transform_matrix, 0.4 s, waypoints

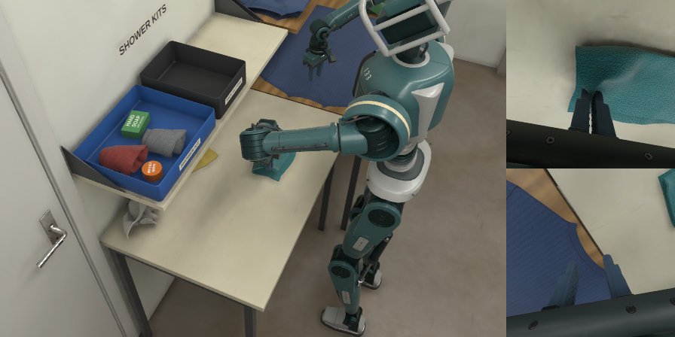R 389 -331 938, -1 1 -100, 33 94 1, 34. L 403 73 820, -1 -10 -99, 0 -99 10, 5. Base. Camera -87 1227 2255, 28 -59 -76, -91 -42 -1
right matrix: -0.944 0.330 -0.006 0.389 0.330 0.944 0.010 -0.331 0.009 0.008 -1.000 0.938; gripper: 0.034
left matrix: 1.000 0.004 -0.009 0.403 0.004 -0.995 -0.101 0.073 -0.010 0.101 -0.995 0.820; gripper: 0.005
base: 0.000 0.000 0.000

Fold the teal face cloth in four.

right matrix: -0.944 0.330 -0.007 0.389 0.330 0.944 0.010 -0.331 0.010 0.008 -1.000 0.938
left matrix: 1.000 0.004 -0.009 0.402 0.003 -0.991 -0.136 0.079 -0.010 0.135 -0.991 0.809
